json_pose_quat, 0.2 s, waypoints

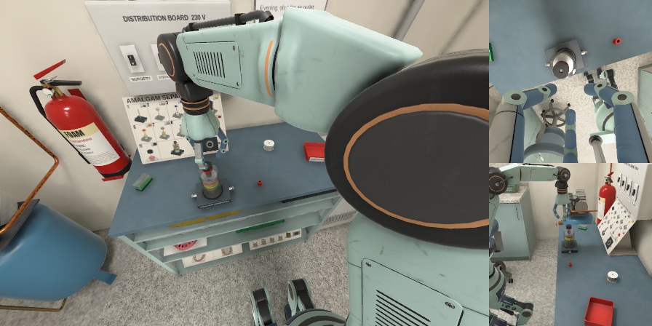R 420 231 243, 0 1 -100, -72 -70 0, 49, tips 0 -33 146, 28 16 147, -28 16 147. Base. Head -11 46. Camera 60 194 573, 68 -14 -72, -20 -98 0
{"arm": {"position": [0.420, 0.231, 0.243], "rotation": [0.002, -0.921, 0.390, 0.003], "gripper": 0.049, "thumb": [0.000, -0.033, 0.146], "index": [0.028, 0.016, 0.147], "middle": [-0.028, 0.016, 0.147]}, "base": [0.000, 0.000, 0.000], "head": [-0.201, 0.801]}

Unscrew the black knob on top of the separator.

{"arm": {"position": [0.429, 0.234, 0.233], "gripper": 0.050}, "head": [-0.203, 0.800]}
